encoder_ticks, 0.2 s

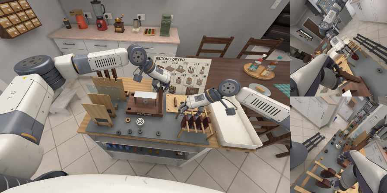R joints 59 60 -69 107 102 -64 -52, 458 -195 184, 0 0 -100, 0 100 0, 67, tips 15 6 124, 24 88 126, 7 88 125, -10 40 66, -21 39 59. L joints 87 29 -87 97 102 -52 -30, 517 -34 288, 9 -8 -99, 2 100 -7, 8, tips 15 -29 124, 16 -59 125, 7 -45 63, -10 -43 56, -22 -42 51. Torso joints 864. Base. Head 6 50. Camera 126 8 691, 64 7 -76, 11 -99 0
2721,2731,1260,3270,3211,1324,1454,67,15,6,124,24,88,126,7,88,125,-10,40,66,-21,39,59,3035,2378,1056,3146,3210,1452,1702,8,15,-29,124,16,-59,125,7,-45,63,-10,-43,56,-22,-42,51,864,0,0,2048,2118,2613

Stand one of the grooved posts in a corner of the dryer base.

2721,2731,1260,3272,3210,1324,1456,67,15,6,125,24,88,126,7,88,125,-10,40,65,-21,39,59,3040,2361,1053,3126,3212,1437,1704,0,18,-58,113,22,-30,112,7,-44,64,-10,-43,56,-21,-41,52,863,0,0,2048,2118,2613
